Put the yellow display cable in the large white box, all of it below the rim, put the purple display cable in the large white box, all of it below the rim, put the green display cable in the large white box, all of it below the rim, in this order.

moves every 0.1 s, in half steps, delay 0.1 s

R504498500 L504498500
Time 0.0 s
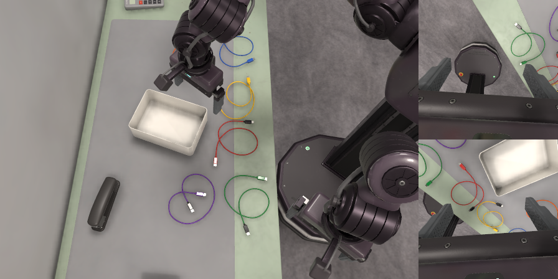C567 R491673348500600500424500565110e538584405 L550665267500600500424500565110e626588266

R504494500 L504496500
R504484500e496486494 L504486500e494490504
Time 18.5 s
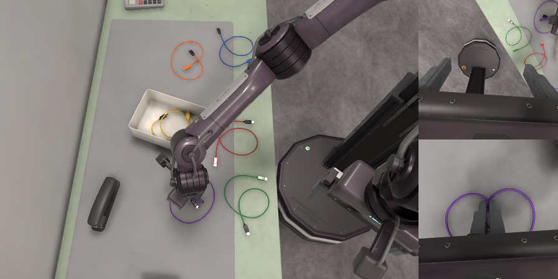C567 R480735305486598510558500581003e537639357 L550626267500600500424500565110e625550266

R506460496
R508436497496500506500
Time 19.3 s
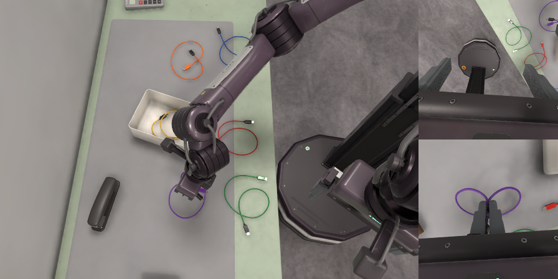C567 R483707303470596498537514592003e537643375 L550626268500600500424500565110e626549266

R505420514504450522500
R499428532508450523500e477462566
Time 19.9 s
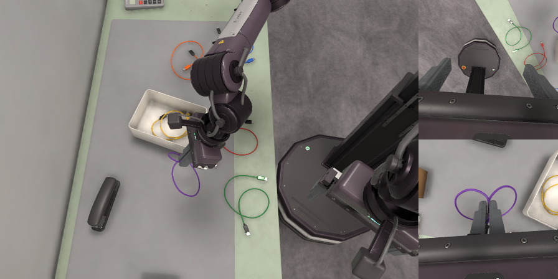C567 R482684313452586483478507597003e532632399 L550626267500600500424500565110e626550266

R484480575527452512500
R482486579527452510500
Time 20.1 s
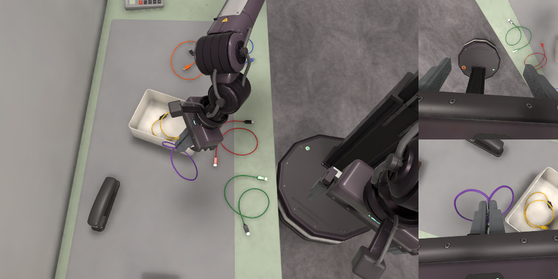C567 R480682321450585482460496592003e531623408 L550626268500600500424500565110e626550266

R479492583527454510500
R479494583525456508500
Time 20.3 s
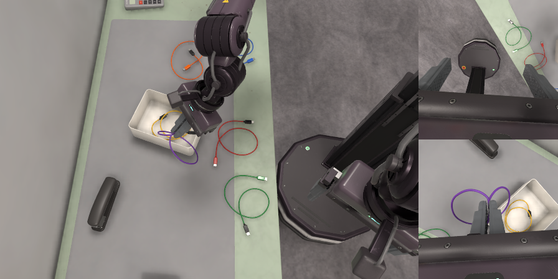C567 R477680332450585482441482579003e531605419 L550626267500600500424500565110e626550266

R482494579523460508500
R484494571519466508500
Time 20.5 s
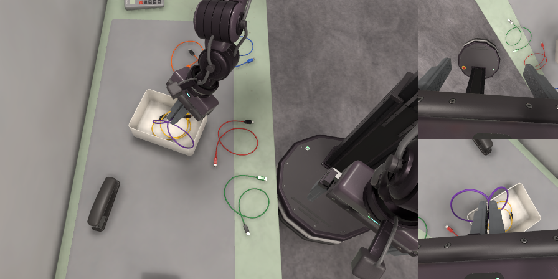C567 R475680339451585482432476569003e530596421 L550626267500600500424500565110e626550266

R485496561515472507500
R488496551512480505500
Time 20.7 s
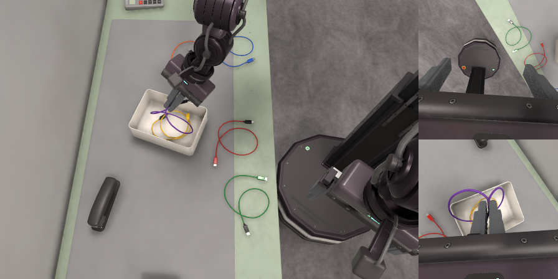C567 R473680347451585482424468557003e530580420 L550626268500600500424500565110e626550266

R493496540508488503500
R496496522
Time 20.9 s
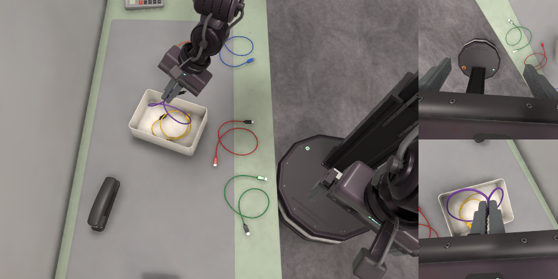C567 R471680352451585481420464549003e531572419 L550626267500600500424500565110e626550266

hold
hold
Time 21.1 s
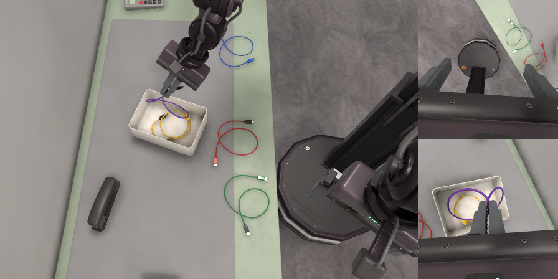C567 R470680355451585481420463547003e532570418 L550626267500600500424500565110e626550266

hold
hold
